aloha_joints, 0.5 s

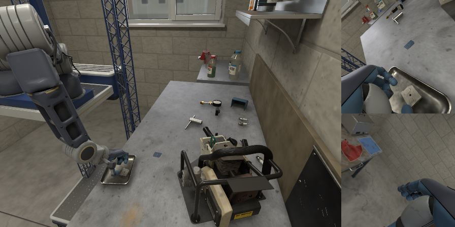R joints -28 -6 15 105 -28 55 54, 538 106 555, 0 0 -100, 100 0 0, 81, tips 13 -10 103, 18 89 104, 3 90 105, -11 90 102. L joints 39 63 -7 120 119 -31 17, 348 445 23, 1 18 -98, 100 -9 0, 27, tips 13 -12 90, 13 -67 91, 5 -37 62, -8 -34 55. Torso joints 758. Camera 772 761 566, -83 -22 -51, -25 97 -2
[0.689, 1.107, -0.116, 2.100, 2.072, -0.545, 0.299, 0.34, 0.013, -0.012, 0.090, 0.013, -0.067, 0.091, 0.005, -0.037, 0.062, -0.008, -0.034, 0.055, -0.484, -0.099, 0.270, 1.832, -0.492, 0.968, 0.950, 1.00, 0.013, -0.010, 0.103, 0.018, 0.089, 0.104, 0.003, 0.090, 0.105, -0.011, 0.090, 0.102, 0.758]

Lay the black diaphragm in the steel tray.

[0.735, 0.874, -0.109, 2.214, 2.040, -0.620, 0.120, 0.27, 0.013, -0.016, 0.090, 0.013, -0.063, 0.091, 0.005, -0.037, 0.061, -0.008, -0.034, 0.055, -0.484, -0.099, 0.270, 1.832, -0.492, 0.968, 0.950, 1.00, 0.013, -0.010, 0.103, 0.018, 0.089, 0.104, 0.003, 0.090, 0.105, -0.011, 0.090, 0.102, 0.758]
